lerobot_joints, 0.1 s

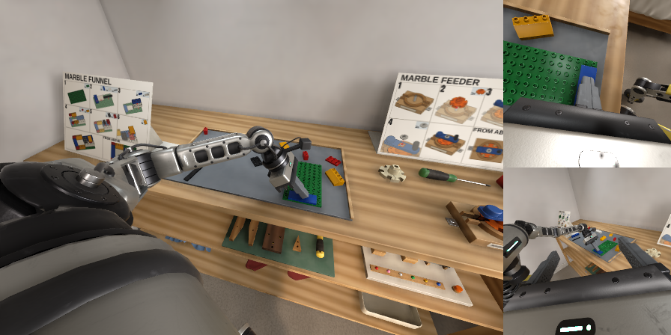R joints 26 41 18 116 -58 85 -32, 369 -213 1134, 18 98 -9, 98 -18 2, 110. L joints 33 55 -38 105 -97 62 -34, 470 193 836, 30 -58 -76, -90 -45 -1, 0. Torso joints 356. Base. Head 43 40. Camera 100 57 1238, 56 52 -64, 68 -74 0
{"right_j1.pos": 26.3, "right_j2.pos": 40.9, "right_j3.pos": 18.3, "right_j4.pos": 115.6, "right_j5.pos": -57.7, "right_j6.pos": 85.2, "right_j7.pos": -32.2, "right_grip.pos": 100, "left_j1.pos": 32.6, "left_j2.pos": 54.8, "left_j3.pos": -37.7, "left_j4.pos": 104.8, "left_j5.pos": -96.9, "left_j6.pos": 62.2, "left_j7.pos": -34.0, "left_grip.pos": 0, "t1.pos": 355.6, "forward.pos": 0.0, "left.pos": 0.0, "turn_left.pos": 0.0, "pan.pos": 42.6, "tilt.pos": 40.2}

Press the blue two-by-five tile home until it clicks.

{"right_j1.pos": 26.9, "right_j2.pos": 41.0, "right_j3.pos": 17.6, "right_j4.pos": 115.2, "right_j5.pos": -57.9, "right_j6.pos": 85.0, "right_j7.pos": -32.1, "right_grip.pos": 100, "left_j1.pos": 32.0, "left_j2.pos": 53.7, "left_j3.pos": -39.5, "left_j4.pos": 103.0, "left_j5.pos": -98.1, "left_j6.pos": 62.7, "left_j7.pos": -34.6, "left_grip.pos": 0, "t1.pos": 354.3, "forward.pos": -0.2, "left.pos": 0.0, "turn_left.pos": 0.0, "pan.pos": 42.5, "tilt.pos": 40.1}
